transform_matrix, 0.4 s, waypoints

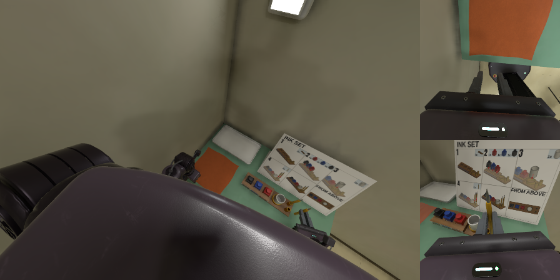R 337 -339 159, 90 12 -42, 15 -99 4, 10. L 269 213 141, 0 0 -100, -20 -98 0, 32. Base. Camera 113 28 880, 47 22 -85, 42 -91 0
right matrix: 0.411 0.146 0.900 0.337 0.097 -0.988 0.116 -0.339 0.907 0.039 -0.420 0.159; gripper: 0.010
left matrix: 0.981 -0.196 -0.002 0.269 -0.196 -0.981 -0.004 0.213 -0.001 0.004 -1.000 0.141; gripper: 0.032
base: 0.000 0.000 0.000

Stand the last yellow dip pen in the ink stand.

right matrix: 0.336 0.218 0.916 0.347 0.082 -0.976 0.202 -0.326 0.938 0.008 -0.345 0.141; gripper: 0.000
left matrix: 0.981 -0.196 -0.002 0.269 -0.196 -0.981 -0.003 0.213 -0.001 0.003 -1.000 0.141
